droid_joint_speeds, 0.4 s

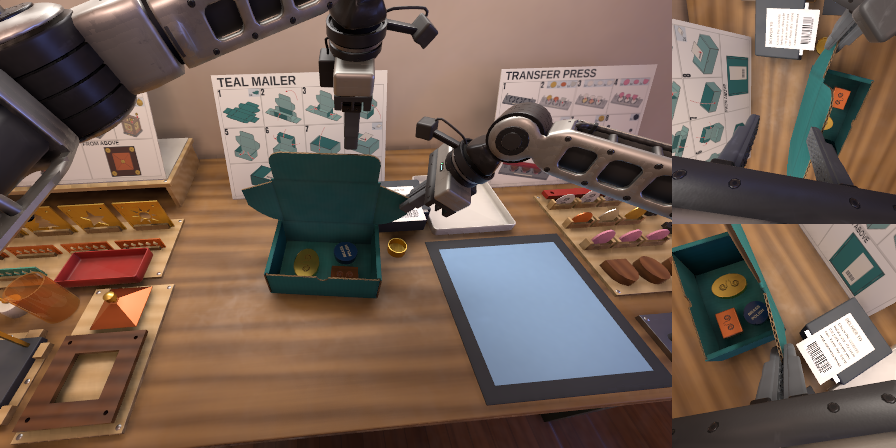R joints 73 47 -80 102 84 -59 -29, 497 -110 981, 25 47 -85, 97 -20 17, 2. L joints 95 8 -78 72 80 -98 -28, 529 1 1114, 21 0 -98, -98 1 -21, 55. Torso joints 465. Base. Head 3 48. Camera 118 4 1337, 67 4 -74, 5 -100 0

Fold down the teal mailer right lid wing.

[-0.01, 0.02, -0.01, 0.06, -0.07, 0.03, 0.07, 1.00, -0.13, 0.13, -0.03, 0.41, -0.05, 0.02, 0.27, 0.50, 0.000, 0.000, 0.000, 0.000, 0.00, 0.00]
